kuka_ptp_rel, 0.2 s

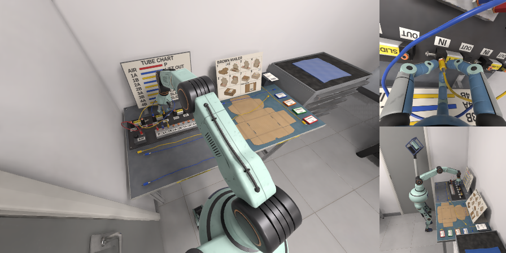R joints -9 60 52 10 60 -71, 675 145 78, 5 17 -98, 25 95 18, 20, tips 0 -18 145, 15 9 146, -15 9 146. Torso joints 315. Base. Head -20 53. Camera 39 185 709, 56 -21 -80, -34 -94 0

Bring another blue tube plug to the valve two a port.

PTP_REL {A1 0.00, A2 -0.59, A3 -0.24, A4 -0.08, A5 0.82, A6 0.17}
GRIP(27.6)
